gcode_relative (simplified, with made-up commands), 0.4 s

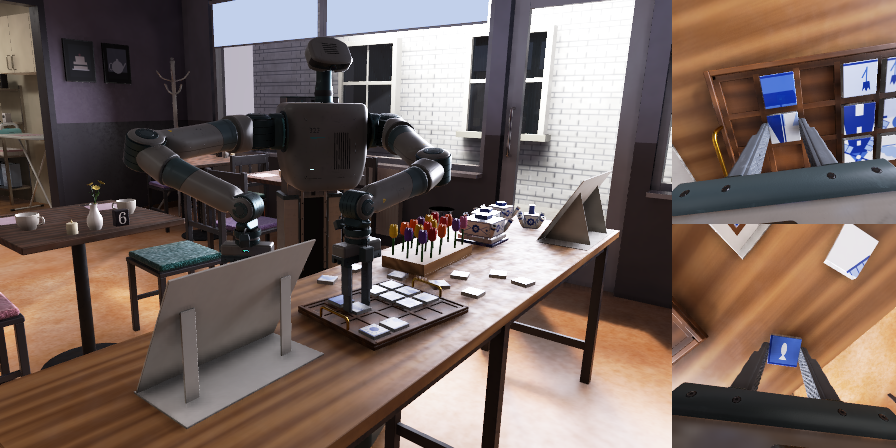R 524 -363 759, 0 0 -100, -40 -92 0, 51. L 644 -106 772, 1 1 -100, -35 94 1, 51. Base. Camera 1804 -591 1276, -91 33 -23, 34 94 1

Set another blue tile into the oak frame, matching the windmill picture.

T1 G91 G1 X0.0 Y-0.2 Z-0.1 A0.0 B0.0 C0.0 S42.2
T2 G91 G1 X1.5 Y3.6 Z5.4 A3.6 B-0.1 C0.0 S42.2
